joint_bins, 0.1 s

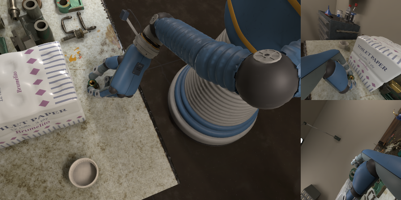R joints 103 62 2 107 -85 92 73, 549 -439 226, 49 86 15, 83 -51 21, 154, tips 26 -17 196, 37 167 199, 7 168 200, -22 168 194. L joints 88 4 54 92 38 80 17, 748 -22 40, 62 -37 -69, -38 -91 15, 10, tips 28 -50 198, 30 -99 199, 11 -72 101, -19 -69 90. Torso joints 329. Camera 802 393 909, -23 -31 -92, -92 37 11

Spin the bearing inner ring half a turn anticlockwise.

128 128 128 128 128 128 128 255 128 128 128 128 128 128 128 128 128 128 128 128 124 122 132 118 136 137 132 0 128 128 128 128 128 128 128 128 128 128 128 128 128
